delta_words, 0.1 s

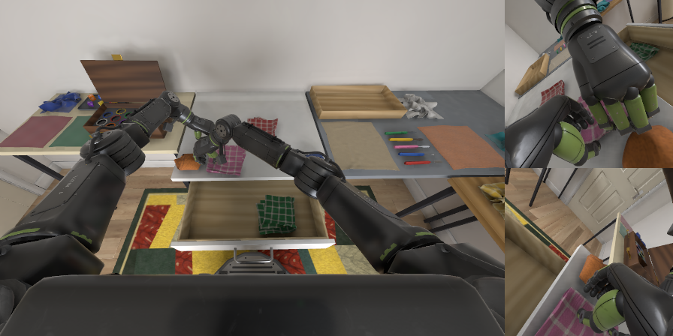R -177 547 412, 0 99 15, -100 0 0, 28, tips 15 25 125, 21 69 125, 4 69 125, -12 69 122, -28 71 110. L -182 545 499, 5 100 -6, -100 5 0, 29, tips 15 -25 124, 21 -69 126, 4 -69 125, -13 -69 122, -27 -71 109. Base. Head 0 55. Camera 1362, 0 82 57, 100 0 0

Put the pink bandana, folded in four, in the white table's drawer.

R down 2 close 1t500500500m500500500r500501500l500500500 L down 2 close 1t500500500i500500500m500500500r500500500l500500500 E499500
